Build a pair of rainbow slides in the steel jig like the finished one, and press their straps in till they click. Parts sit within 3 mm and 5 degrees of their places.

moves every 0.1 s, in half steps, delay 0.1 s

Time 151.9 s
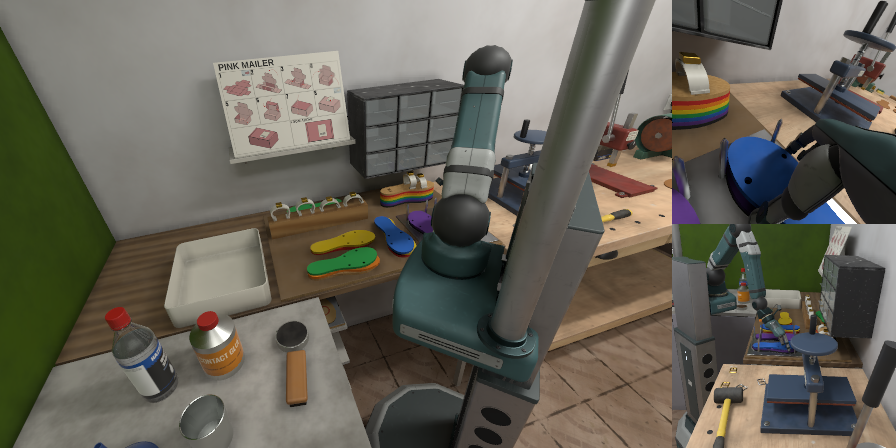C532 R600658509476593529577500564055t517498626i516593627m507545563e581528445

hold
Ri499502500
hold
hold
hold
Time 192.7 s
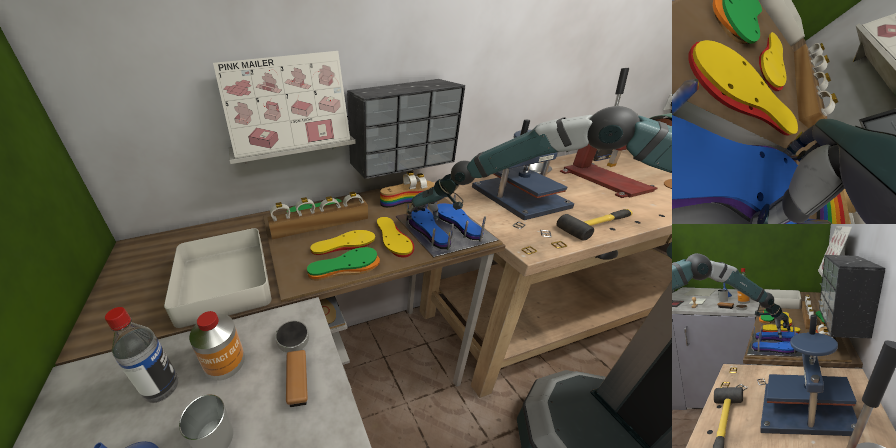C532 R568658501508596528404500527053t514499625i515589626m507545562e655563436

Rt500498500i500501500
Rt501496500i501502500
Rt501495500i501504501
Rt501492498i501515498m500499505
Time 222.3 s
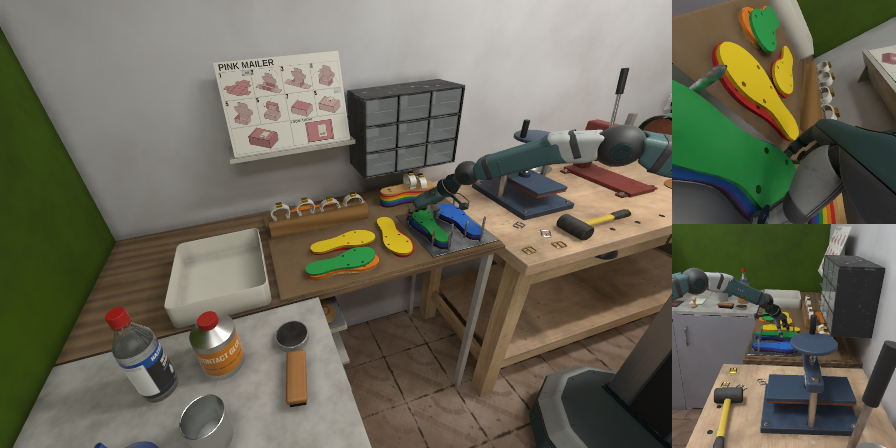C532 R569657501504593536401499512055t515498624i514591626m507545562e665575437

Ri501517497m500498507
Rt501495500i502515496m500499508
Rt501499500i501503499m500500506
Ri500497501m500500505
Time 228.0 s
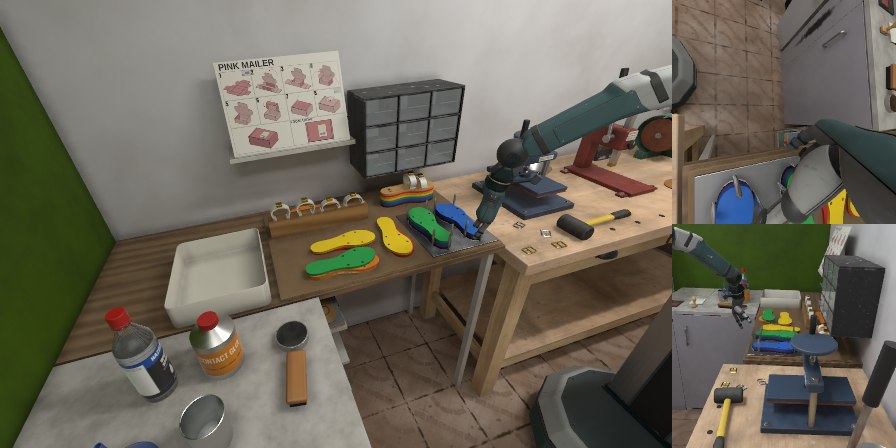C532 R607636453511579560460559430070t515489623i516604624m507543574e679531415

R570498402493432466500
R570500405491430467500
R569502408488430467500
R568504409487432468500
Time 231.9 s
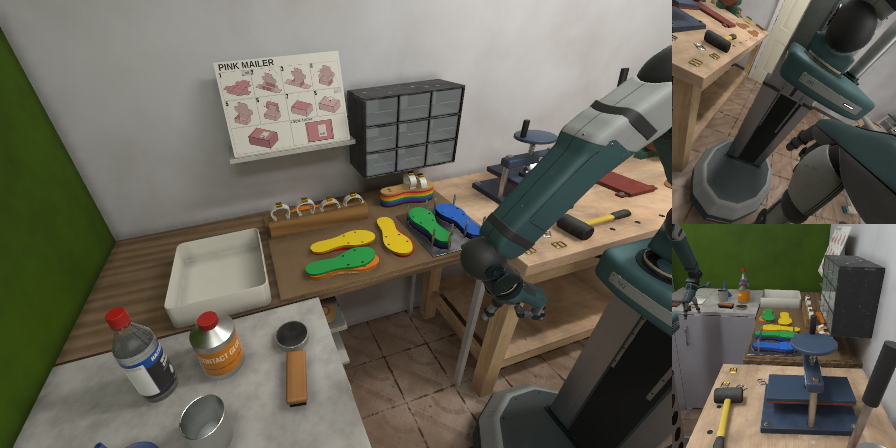C532 R581642369501599514600500494070t516489623i516604624m507543574e607524366

B530500498
B520500499
hold
B505500495
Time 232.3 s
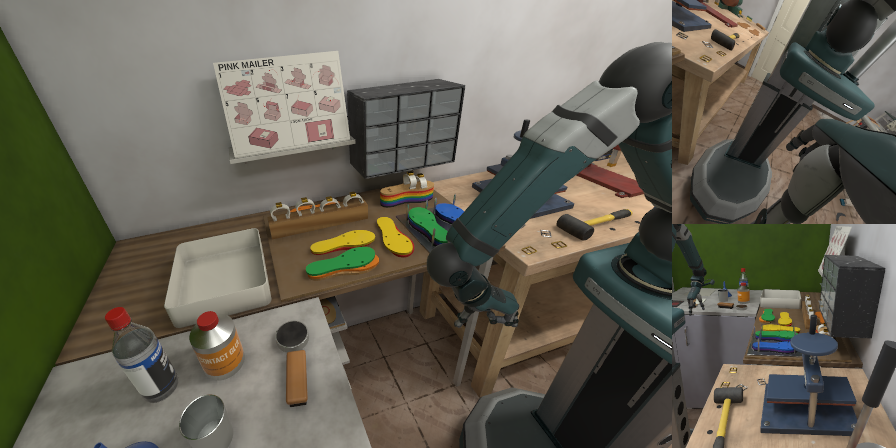C532 R569642366501599514600500493070t516489623i516604624m507543574e598524364

B511500486
B521499474
B531499462
B539498452
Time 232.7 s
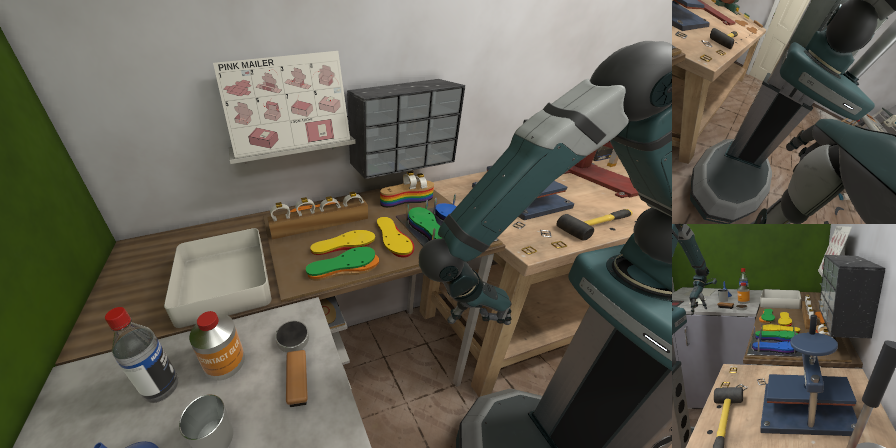C532 R563642370502599514599500488070t516489623i516604624m507543574e590524367

R500500503 B546497443
B551497435
B556496430
B560496425
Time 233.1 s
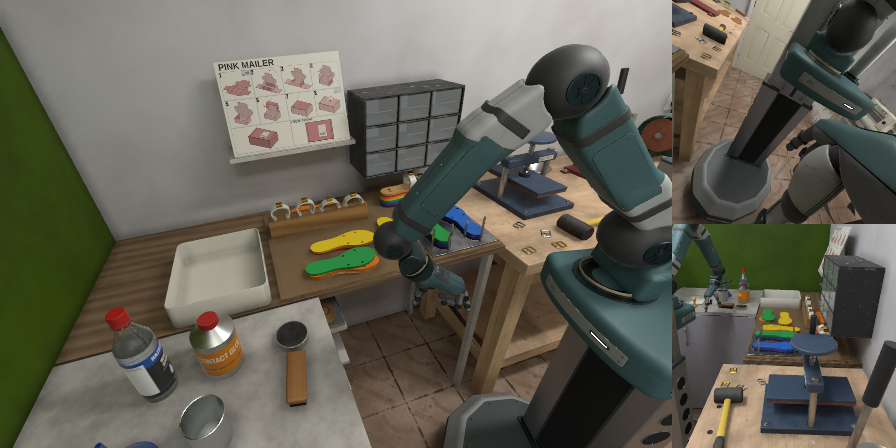C532 R544642385504599514596500470070t515489623i516604624m507543574e569524378

B563495422
B563495422
B562495423
B560495426
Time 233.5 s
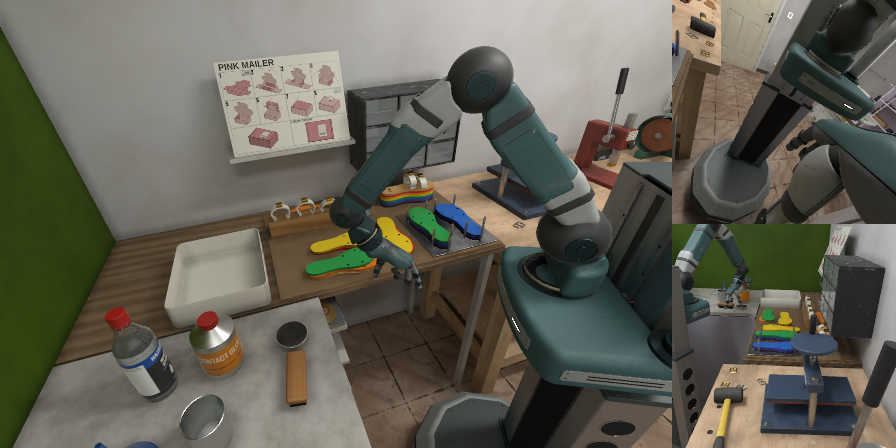C532 R524642410508599512586500449070t516489623i516604624m507543574e546524398

B557496430
B552496437
B547497444
B539498452
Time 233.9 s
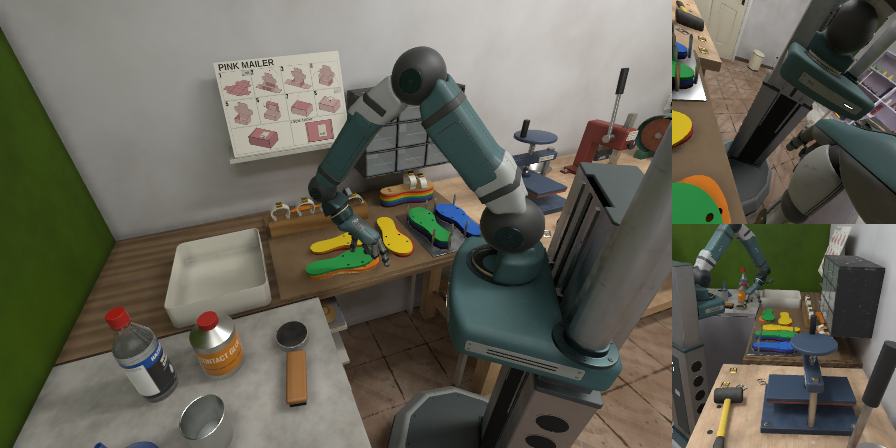C532 R511642435510599510573500432070t516489623i516604624m507543574e530524418

B531498462
B522499471
B514499484
R501498496
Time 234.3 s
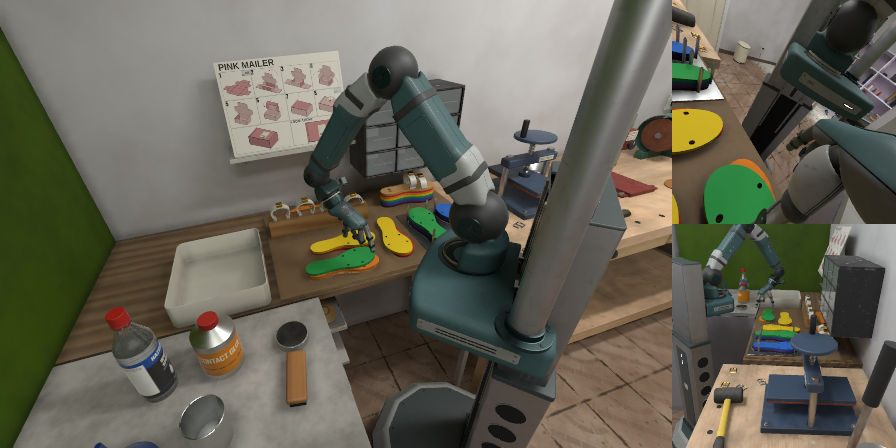C532 R506642449511599509566500425070t516489623i516604624m507543574e524524428

hold
hold
hold
hold
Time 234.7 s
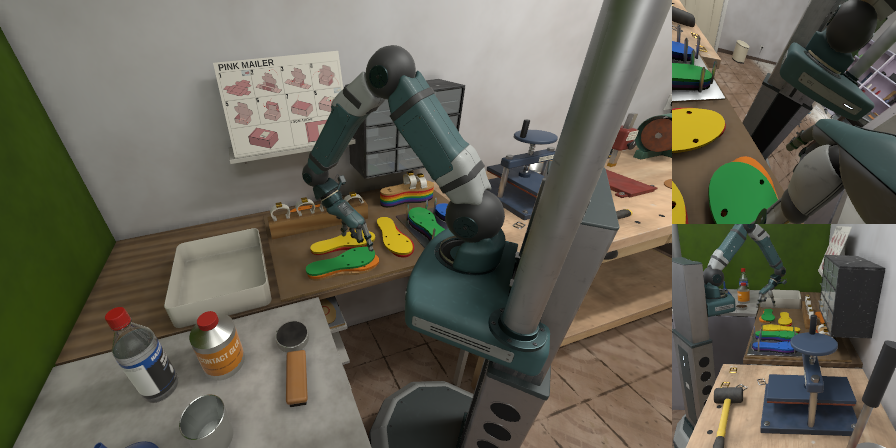C532 R506641449511599509566500425070t516489623i516604624m507543574e524524427

hold
R500500500
hold
hold
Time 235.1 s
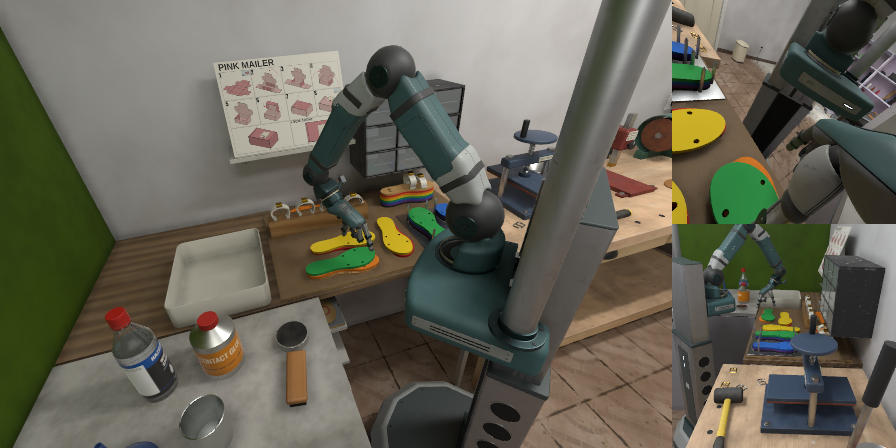C532 R506642450511599509566500425070t516489623i516604624m507543574e524524428

hold
hold
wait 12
R498518502
R495540505498498502500
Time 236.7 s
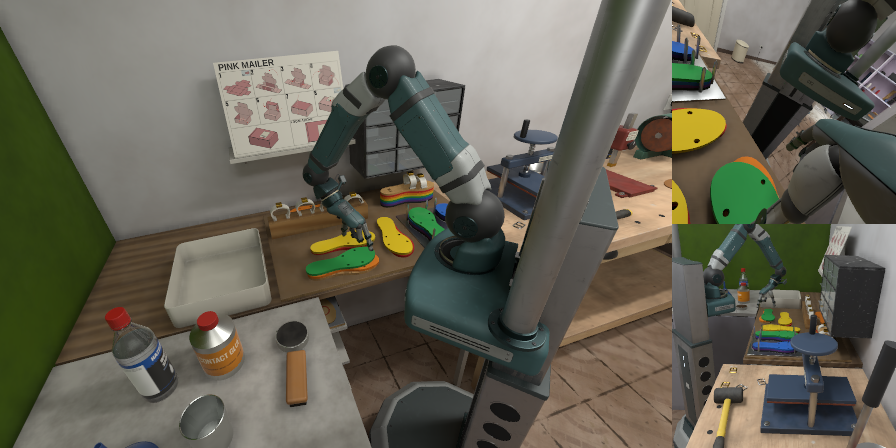C532 R505642450511599509566500425070t516489623i516604624m507543574e524524428

R491560507498496504500
R489568509498494504500
R491560505
R498546502
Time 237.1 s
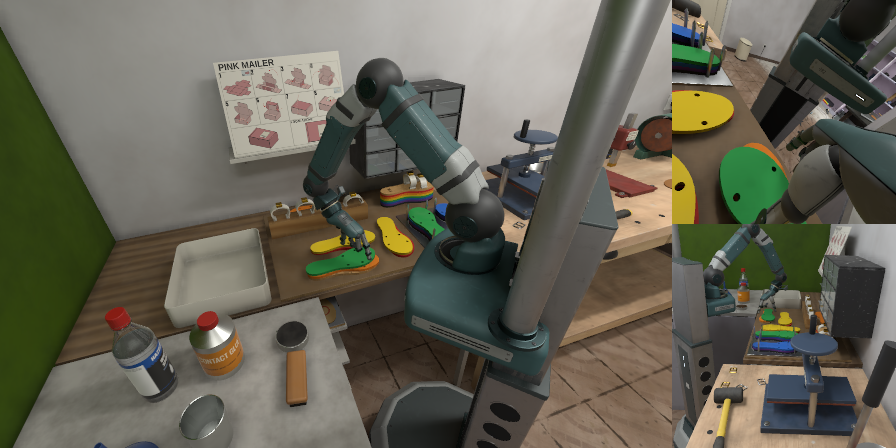C532 R504655451509599508568499427070t515489623i516604624m507543574e517532434

R500528500
R500514500
R500506500
hold
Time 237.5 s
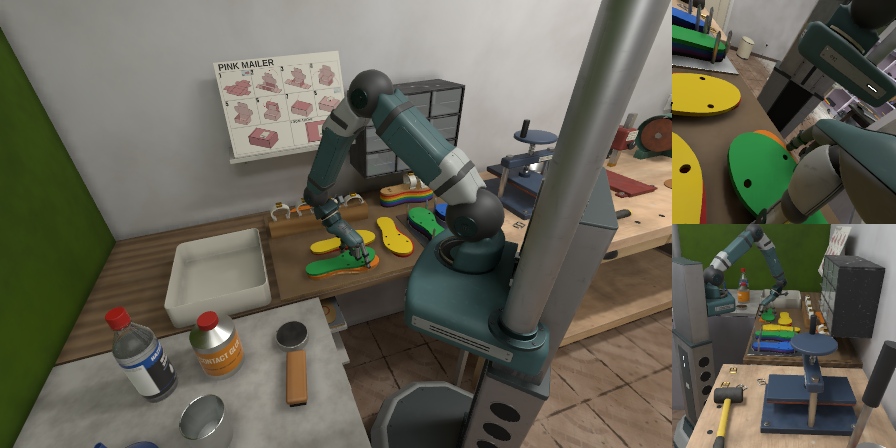C532 R503660451509599508568500427070t516489623i516605624m507543574e515535435

Rt500509501i500491502
Ri500490502
Rt500508501
Rt500504501i500491502
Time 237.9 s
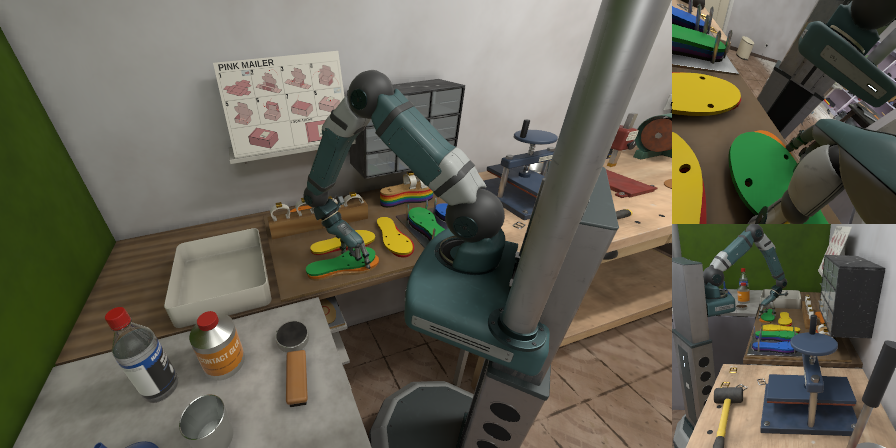C532 R504660451509599508568499427060t516497624i516601624m507543574e515535435

Rt500507501i500487502m500500497
Rt500511501i500484502
Ri500486502m500500497
R500500500t500511501i500486502m500500497
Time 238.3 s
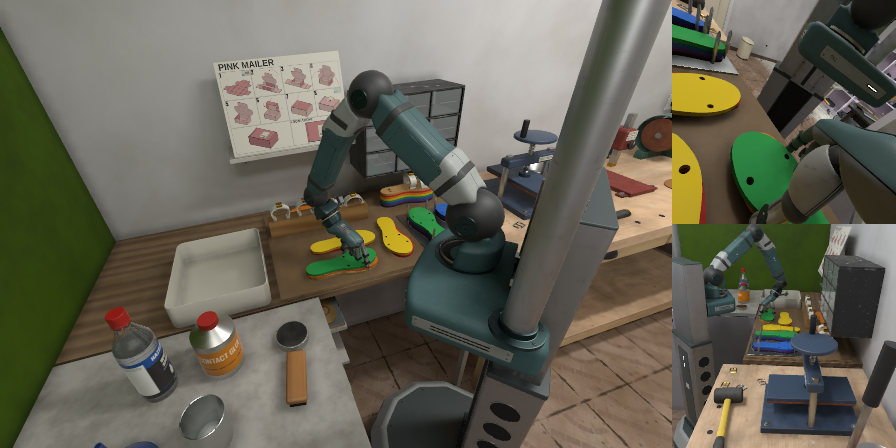C532 R504660451509599508568499427057t516498625i515598625m507543571e515535435

R500498500m500500497
R500498500m500500497
Rm500500497
hold
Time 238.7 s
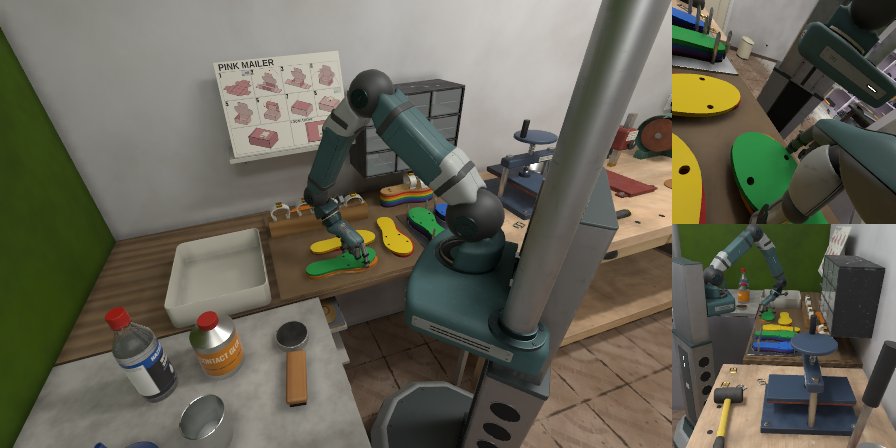C532 R504660451509599508568500427056t515499625i515596625m507543568e515534435

Ri500489501m500500497
R498496502
R500480502
R500462500t500511501m500501498
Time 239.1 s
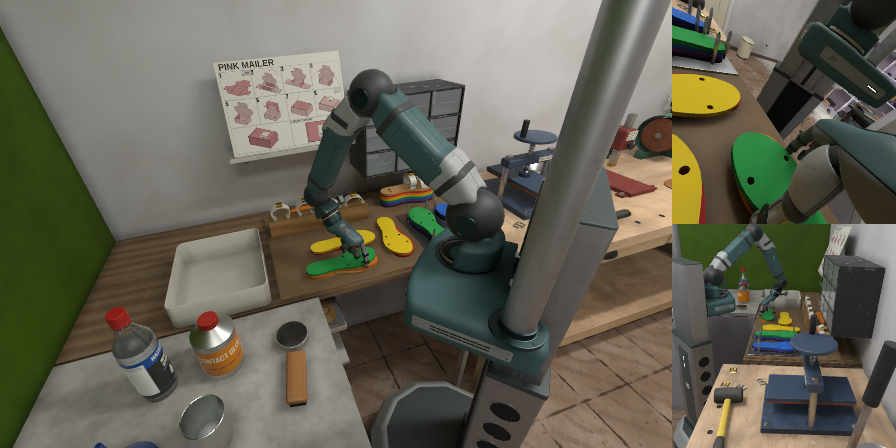C532 R503659451509599508568500427054t515499625i515594626m507543565e516533434

R502446500502502500500
R506440503504506500500
R525448511518528498500
R546462522532552498500
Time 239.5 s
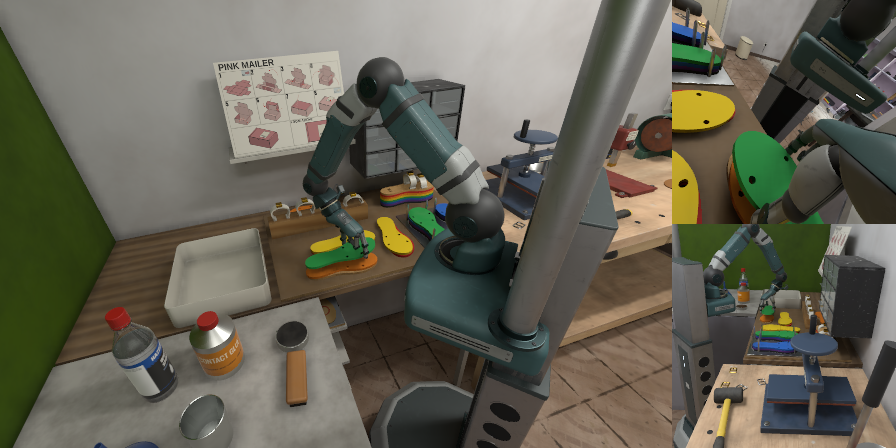C532 R504648452509599511565502424053t515501625i515594626m507544563e523525430

R555472527539566497500
R555478529539570497500
R551482528537572496500
R549482528534574498500
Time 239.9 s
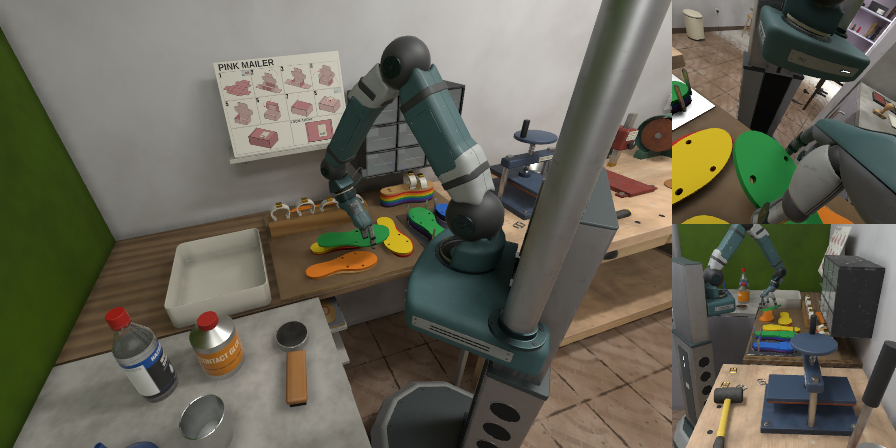C532 R516642459521593531522526406052t515501625i515593626m507544563e536518428

R549484528532574498500
R547486530530574500500
R546486532528576499500
R546486532526576499500
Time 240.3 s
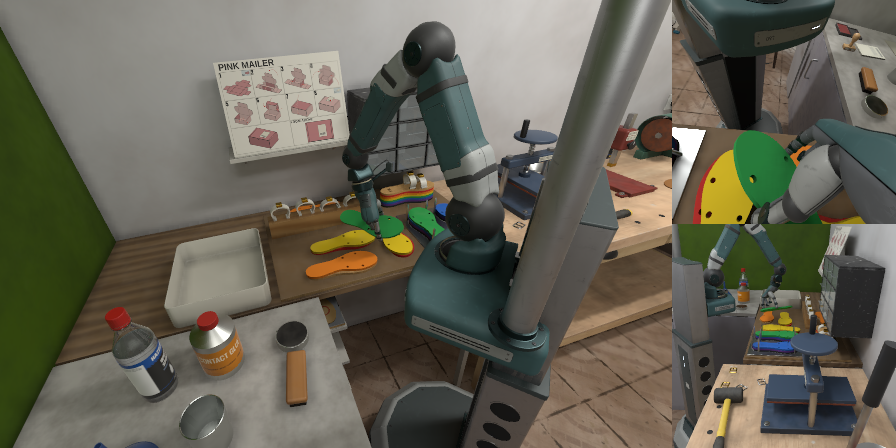C532 R528638465541585534472547417052t515502625i515593626m507544563e546514425

R546488532524576501500
R544488532524576501500
R544488532522578503500
R546488534522578503500
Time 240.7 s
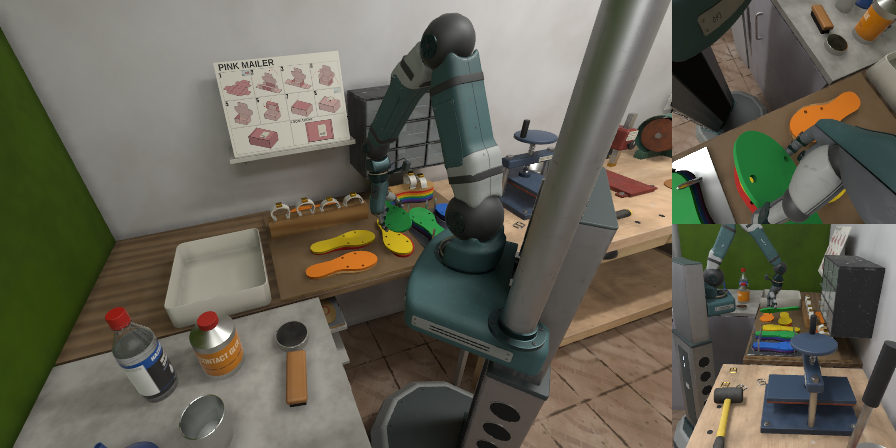C532 R539635472557580521433559454051t515502625i515593626m507544563e553511423

R548488534522578505500
R548488534521578507500
R550488534521576507500
R552488535519576508500
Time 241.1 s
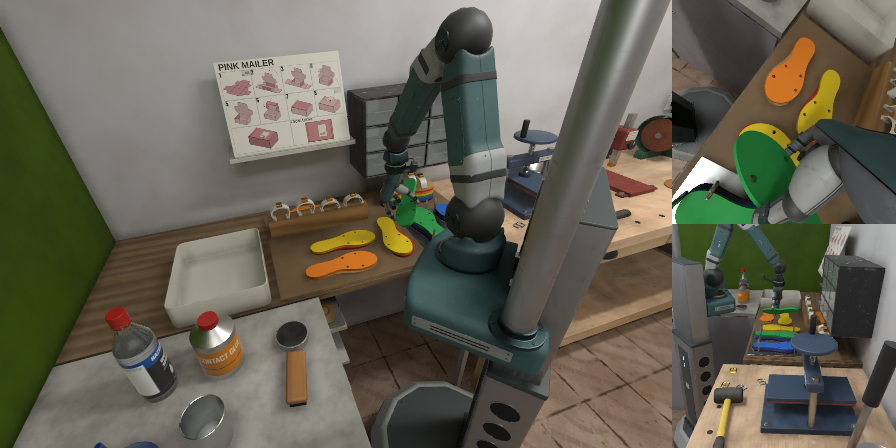C532 R550633479559581498420559508051t515502625i515592626m507544563e559510421

R554488535519578508500
R556488535521578511500
R558488535521576513500
R560488534521576513500
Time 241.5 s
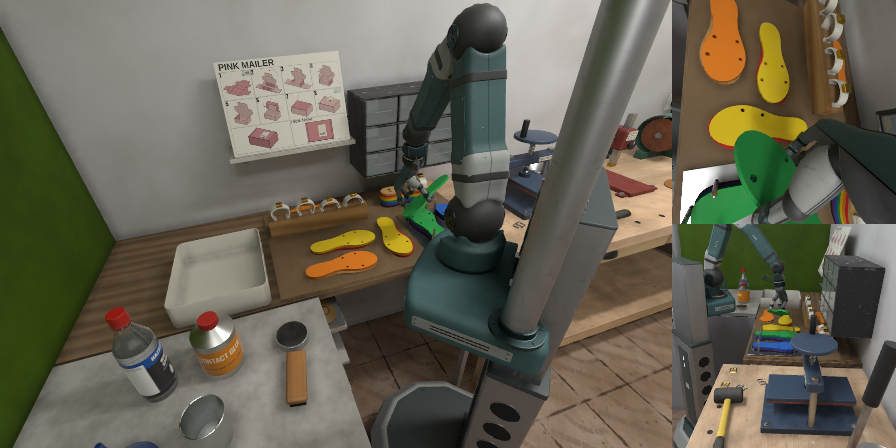C532 R560631485546586479436549559051t515502625i515592626m507544563e564509419

R560488534522576515500
R563488532524576515500
R565488532524574517500
R565488530524574519500
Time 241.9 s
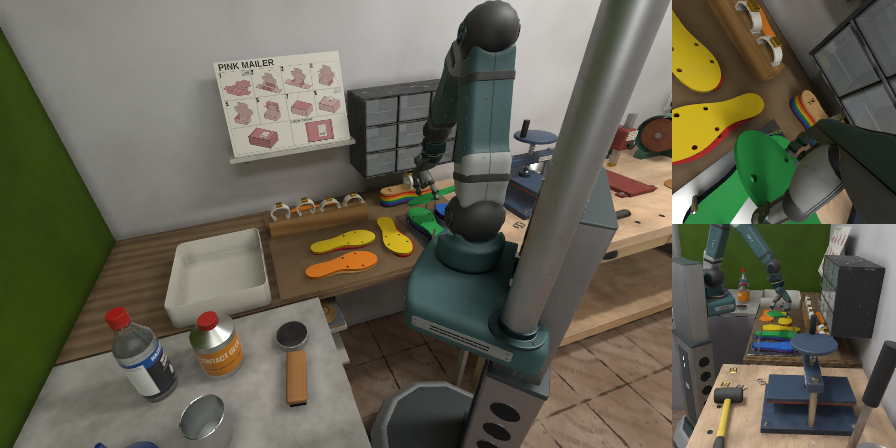C532 R572628492522594474475531592051t515503625i515592626m507544563e567508417

R565488530526572519500
R565490528528572522500
R567490528529572524500
R567490528531570524500
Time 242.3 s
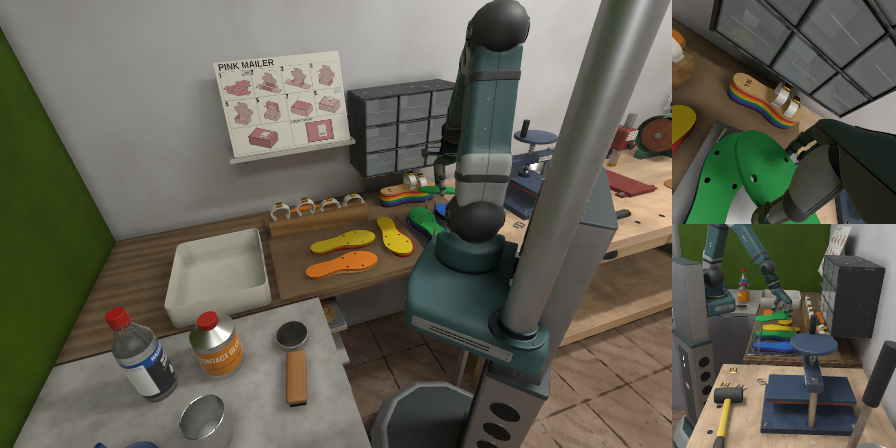C532 R584626500495599488524512596051t515503625i515592626m507544563e570508416

R567490528533568526500
R565492526533564528500
R554494521529552524500
R540496515522536517500
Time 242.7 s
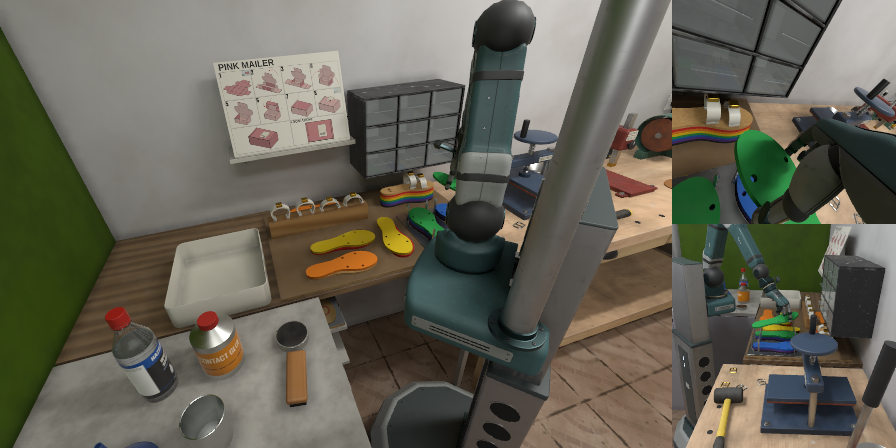C532 R596624507476595519566502575051t515503625i515592626m507544563e573509417

R523498507511520509500
hold
hold
R500500498500500498500
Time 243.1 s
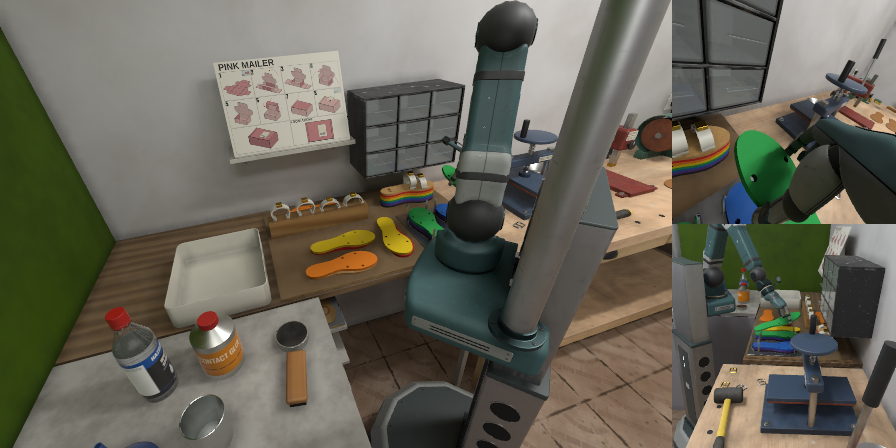C532 R600623509473592529575501566051t515503625i515592626m507544563e574509418

hold
hold
R500510500498498498500
R500520502498496498500
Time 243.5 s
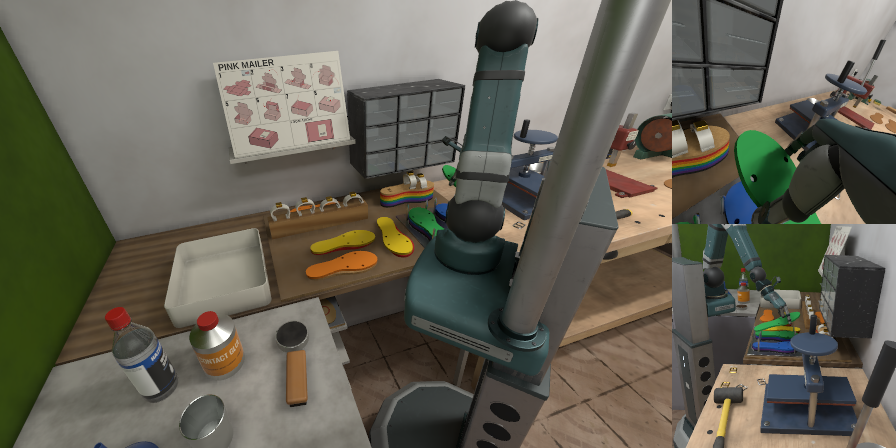C532 R600624508474592529574500567050t515503625i515592626m507544563e574509419

R502530502497496496500
R502534502495494495500
R502532500
R500532500
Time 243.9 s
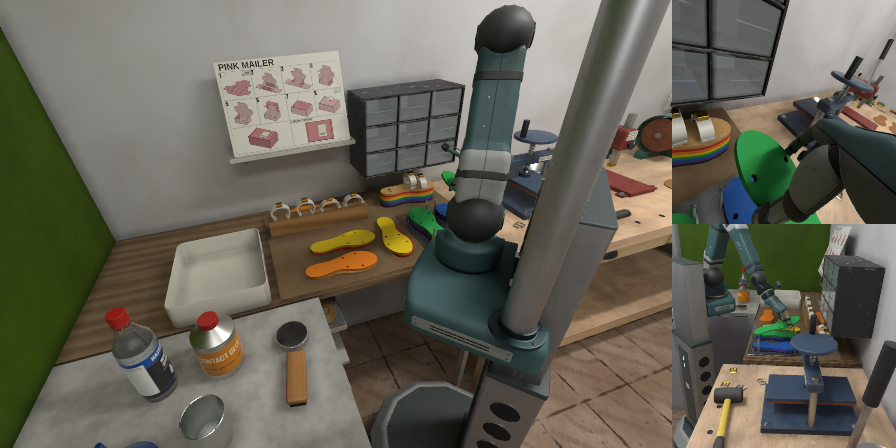C532 R600630509475593526572500569050t515503625i515592626m507544563e577512424

R500540500
R500550500
R500550500
R500546500
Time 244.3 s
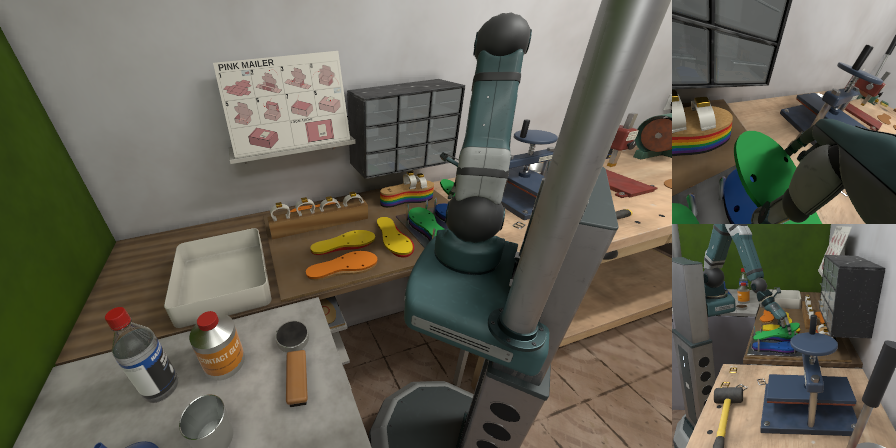C532 R600639509475593525572500569051t516503625i515592626m507544563e580516433

R498544504502502502500
R495548507504504502500
R495554505504502502500t499509500i501492500m500501500
R498554502
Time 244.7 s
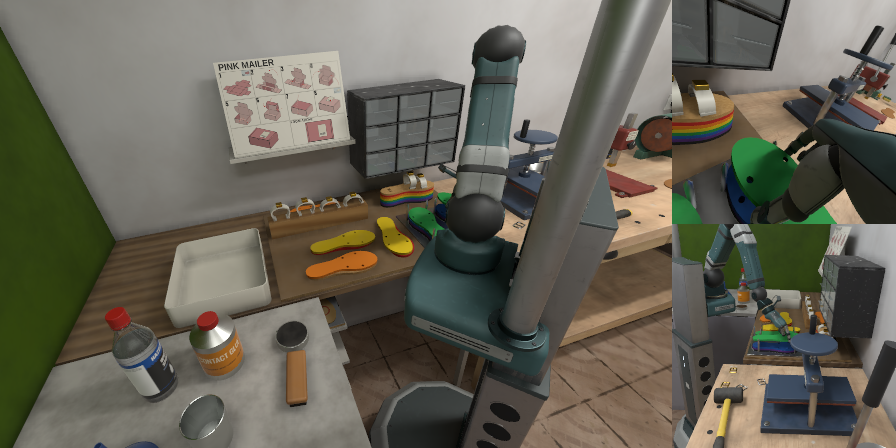C532 R600649510474593527573500568050t516503625i515592626m507544563e583522442

R500538500
R500520500t500507500i501493500
R500508500t500502500i500498500
Rt500499500i500501500
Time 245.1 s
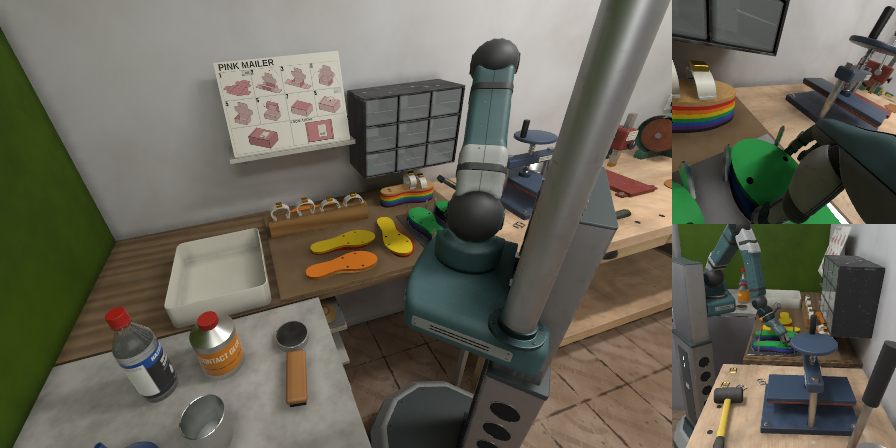C532 R600656510474592528573500568051t516503625i515591625m507545563e584525447

Rt500497500i500503500
Rt500495501i500505501
Rt499487498i500513498m500499505
Rt499487497i500513497m500498507
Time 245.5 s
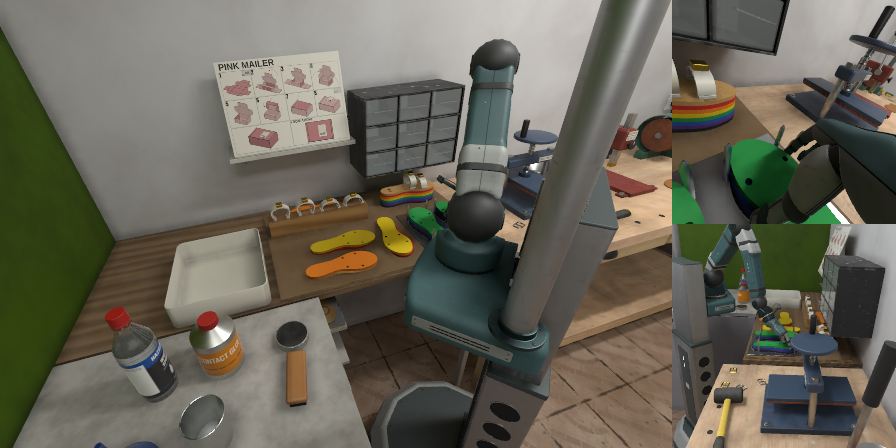C532 R600656510474592528573500568059t516497625i515597626m507545563e585526447

R500500500t499493498m500498508
Rt500499500i500501500m499500506
Ri500498501
Rm500500502
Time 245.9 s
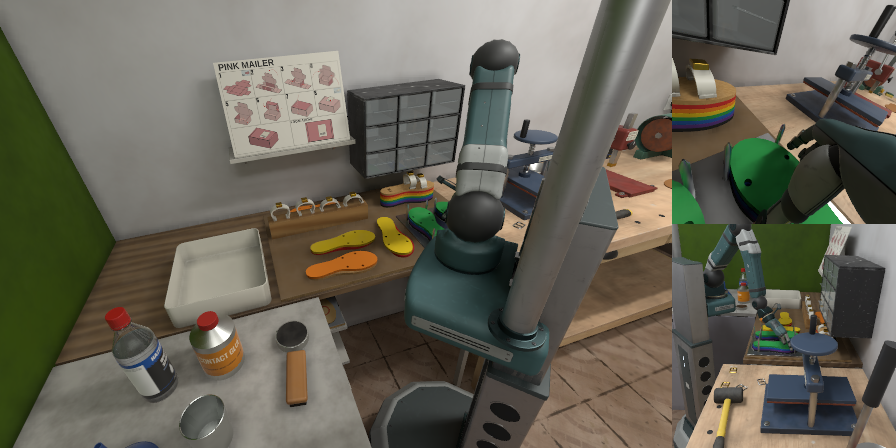C532 R600656510474593528573500568071t515489623i515606623m506543572e585526447

hold
Rm500500501
hold
hold
hold
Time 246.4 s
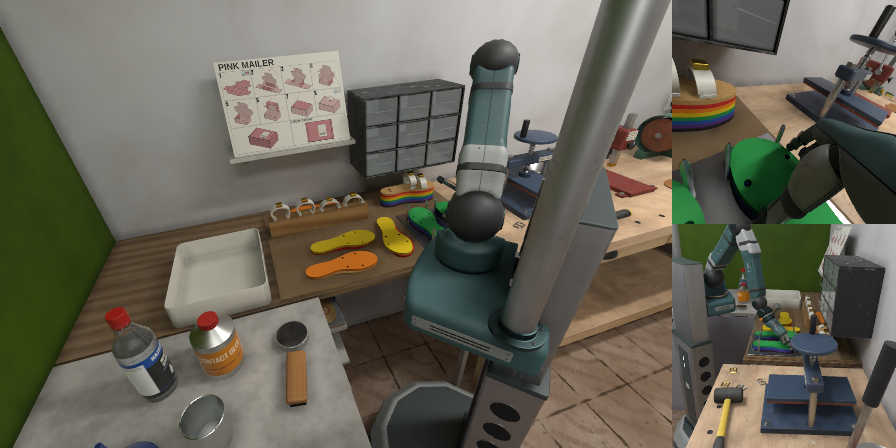C532 R600656510474593528573500568069t515490624i515605624m506544574e585526447

R500480500
R496460498t500505501i500491502
R479452493500496500500t500511501i500485502
R455454488498490500500t500513501i500487501
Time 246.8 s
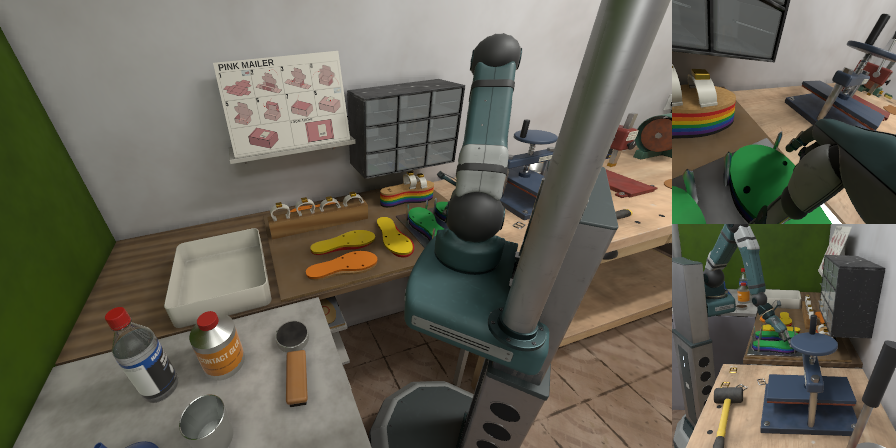C532 R598650509474592527572500569060t515495625i515596626m506544574e582521441

R420458482496480500500t500509500i500497500
R390464476494472499500t500502499i500498499
R376472475494468499500t500498500i500501500
R372480474494466499500t500503500i500495500m500500499
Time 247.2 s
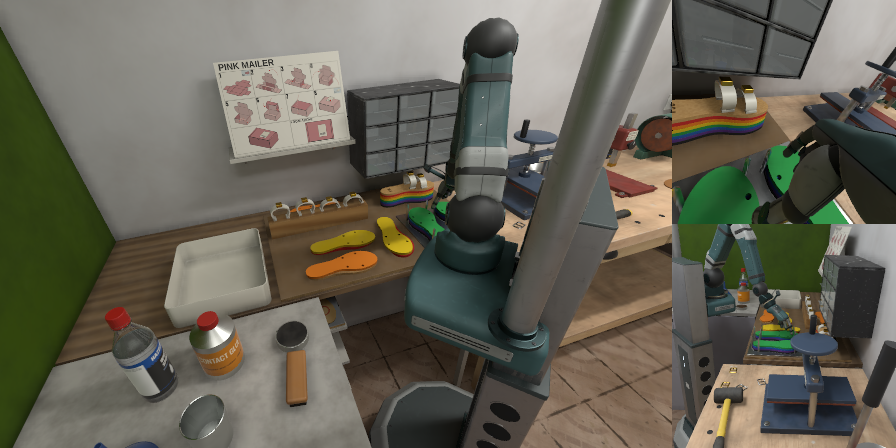C532 R578642504471594519559502581050t515502624i515590625m506544574e572514432

R368484474494464499500t499500500i500499500m500500501
R362488473494462499500t500504500i500496500m500500499
R357492470494460499500t500508500i500493500m500500497
R357496466496458500500t500501500i500502500m500500501
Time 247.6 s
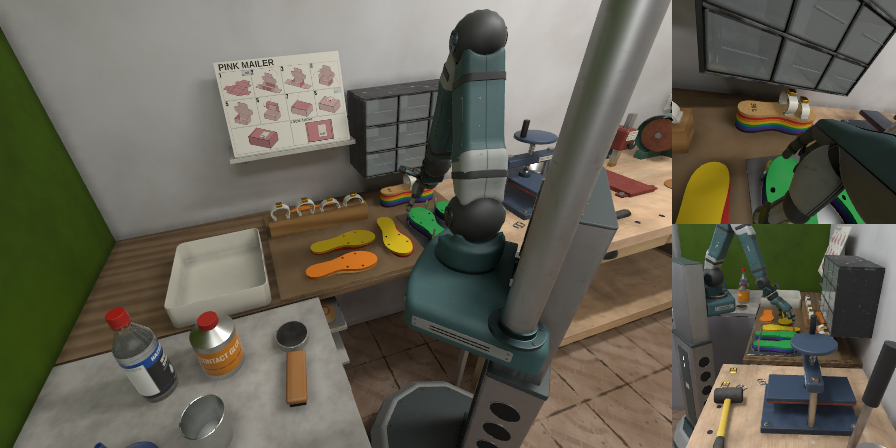C532 R551639498468595507535505594043t515506625i515585626m506544573e563511426

R358500462498458500500t500498500i500504500m500500502
R358502458500458500500m500500502
R359504454502460500500
R359506452504460502500
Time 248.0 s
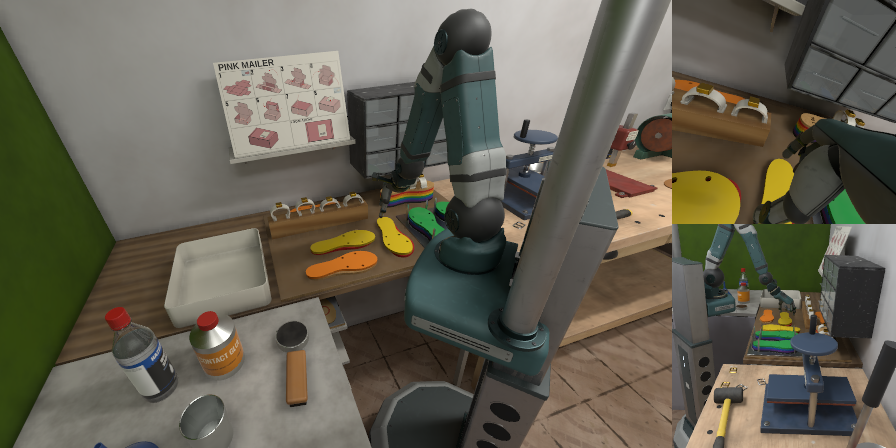C532 R523640489469595497506505600046t515505625i515589626m506544574e555511424

R359508448504460502500
R365508447505462505500
R389506452505470505500
R418506464503478504500
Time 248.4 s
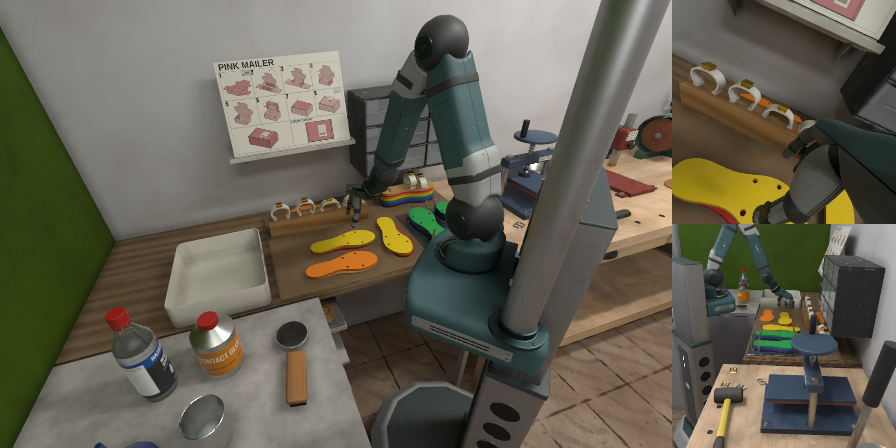C532 R498641480469595493479501598047t515505625i515589626m506544574e546513424

R452504478502488502500
hold
hold
hold
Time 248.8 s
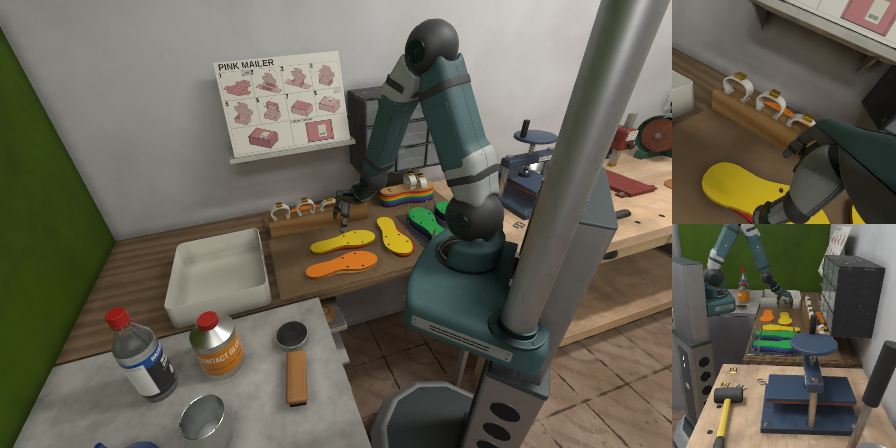C532 R492642477469595492474500597047t515505625i515589626m506544574e543514424

hold
hold
R498522502
R495546505
R491568509500502502500
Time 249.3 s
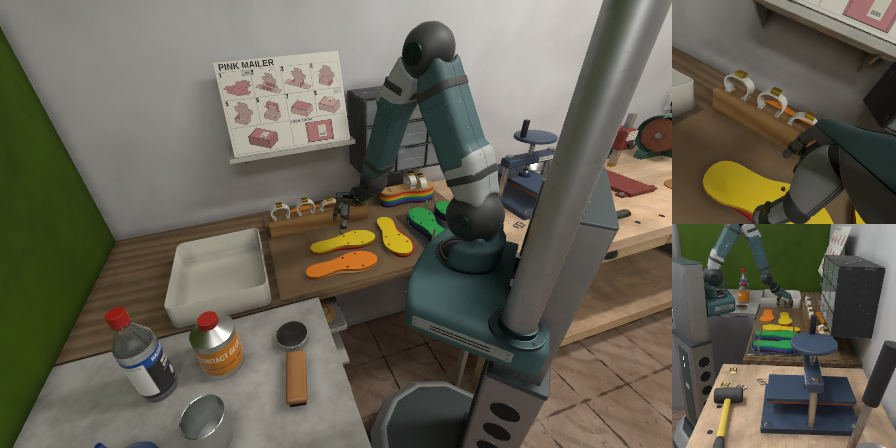C532 R491646477469595492474500597047t515505625i515589626m506544574e540517428

R491578509
R495566505
R500548500
R500528500
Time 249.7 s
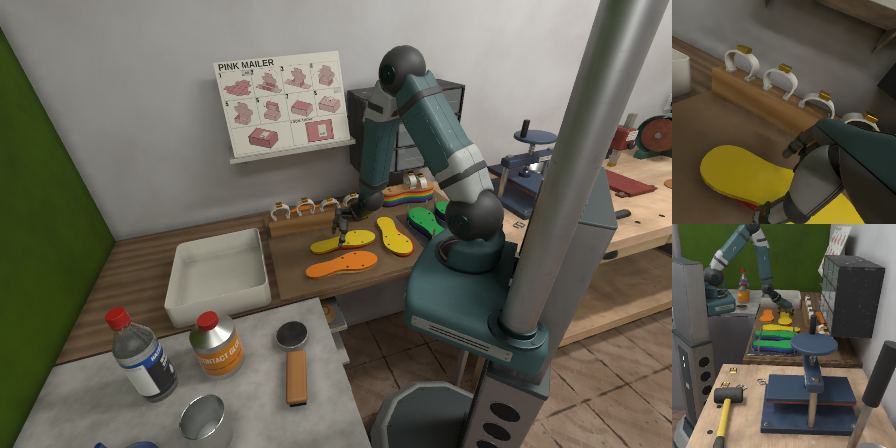C532 R490660478468594492475500597047t515505625i515589626m506544574e531526439

R500516500
hold
hold
Rt500504500i500495500
